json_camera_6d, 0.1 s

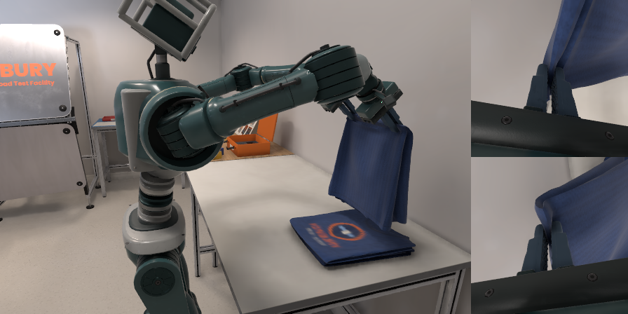R 452 -88 847, 69 62 38, -68 74 3, 7. L 404 -147 1037, 70 61 38, -67 74 3, 7. Base. Camera 581, -1 -96 -28
{"right": {"position": [0.452, -0.088, 0.847], "rotation": [0.264, 0.279, -0.923, -0.677, 0.736, 0.029], "gripper": 0.007}, "left": {"position": [0.404, -0.147, 1.037], "rotation": [0.261, 0.276, -0.925, -0.669, 0.743, 0.033], "gripper": 0.007}, "base": [0.000, 0.000, 0.000]}

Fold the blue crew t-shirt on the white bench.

{"right": {"position": [0.452, -0.088, 0.846], "rotation": [0.262, 0.278, -0.924, -0.675, 0.737, 0.030], "gripper": 0.004}, "left": {"position": [0.404, -0.147, 1.038], "rotation": [0.263, 0.278, -0.924, -0.667, 0.744, 0.034], "gripper": 0.006}, "base": [0.000, 0.000, 0.000]}
